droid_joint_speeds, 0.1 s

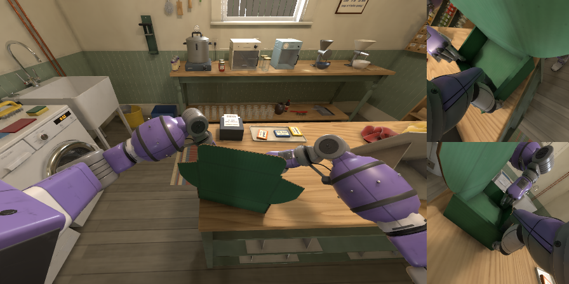R joints 65 29 -46 84 85 -73 -66, 507 -51 923, 14 13 -98, -12 99 11, 0, tips 15 41 123, 16 60 124, 6 46 61, -10 43 56. L joints 63 42 -47 103 66 -87 -52, 464 176 919, 18 34 -92, 4 93 36, 0, tips 16 -40 124, 16 -66 123, 7 -45 62, -10 -43 56. Torso joints 481. Base. Head 20 42. Camera 136 30 1378, 70 26 -67, 35 -94 0

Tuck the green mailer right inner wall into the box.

[0.00, 0.00, 0.00, 0.00, 0.00, 0.00, 0.00, 1.00, 0.000, 0.000, 0.000, 0.000, 0.000, 0.000, 0.000, 0.000, 0.000, 0.000, 0.000, 0.000, 0.02, 0.00, 0.01, 0.00, 0.01, -0.02, 0.01, 1.00, 0.000, 0.000, 0.000, 0.000, 0.000, 0.000, 0.000, 0.000, 0.000, 0.000, 0.000, 0.000, 0.000, 0.000, 0.000, 0.00, 0.00, 0.00]
